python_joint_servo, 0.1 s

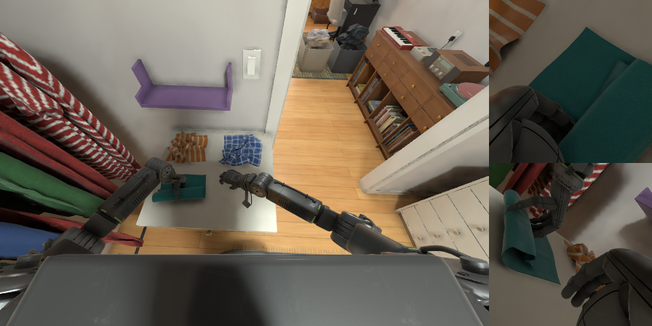R joints 23 20 -62 89 40 -26 -13, 434 88 887, 16 30 -94, 44 83 34, 30, tips 13 18 104, 18 61 105, 3 61 105, -11 61 103, -23 62 91. L joints 12 41 -32 90 39 -74 22, 418 301 845, -50 2 -87, -87 4 50, 44, tips 15 0 104, 18 -57 106, 3 -56 106, -11 -52 102, -23 -50 92. Torso joints 888. Base. Head 0 57. Camera 131 18 1548, 53 -1 -85, 0 -100 1
right.servo_j([0.393, 0.354, -1.091, 1.553, 0.705, -0.453, -0.228])
right.gripper.move(0.030)
right.move_thumb(0.013, 0.018, 0.104)
right.move_index(0.018, 0.061, 0.105)
right.move_middle(0.003, 0.061, 0.105)
right.move_ring(-0.011, 0.061, 0.103)
right.move_little(-0.023, 0.062, 0.091)
left.servo_j([0.216, 0.712, -0.554, 1.565, 0.673, -1.291, 0.377])
left.gripper.move(0.044)
left.move_thumb(0.015, 0.000, 0.104)
left.move_index(0.018, -0.057, 0.106)
left.move_middle(0.003, -0.056, 0.106)
left.move_ring(-0.011, -0.052, 0.102)
left.move_little(-0.023, -0.050, 0.092)
torso.move(0.888)
base.move(0.000, 0.000, 0.000)
head.move(0.001, 1.000)

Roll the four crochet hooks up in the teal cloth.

right.gripper.move(0.031)
right.move_thumb(0.013, 0.018, 0.105)
right.move_little(-0.023, 0.063, 0.091)
left.servo_j([0.227, 0.710, -0.563, 1.557, 0.675, -1.300, 0.378])
left.gripper.move(0.029)
left.move_thumb(0.013, -0.022, 0.103)
left.move_index(0.017, -0.046, 0.103)
left.move_middle(0.003, -0.049, 0.103)
left.move_ring(-0.010, -0.049, 0.101)
